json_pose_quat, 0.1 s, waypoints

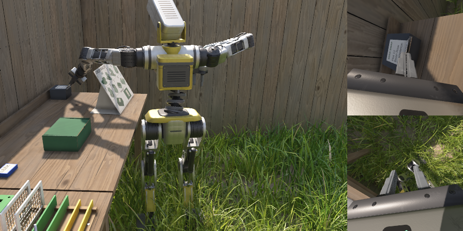R 310 -221 941, 0 0 -100, -63 -78 0, 40. L 615 603 886, 53 55 -64, -14 -69 -71, 0. Base. Camera -1684 284 1483, 92 -16 -35, -17 -99 2
{"right": {"position": [0.310, -0.221, 0.941], "rotation": [0.001, -0.943, 0.331, -0.001], "gripper": 0.040}, "left": {"position": [0.615, 0.603, 0.886], "rotation": [0.355, -0.889, 0.171, -0.232], "gripper": 0.000}, "base": [0.000, 0.000, 0.000]}

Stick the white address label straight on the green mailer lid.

{"right": {"position": [0.310, -0.220, 0.941], "rotation": [0.000, -0.942, 0.335, 0.000]}, "left": {"position": [0.615, 0.608, 0.893], "rotation": [0.350, -0.894, 0.167, -0.225]}}
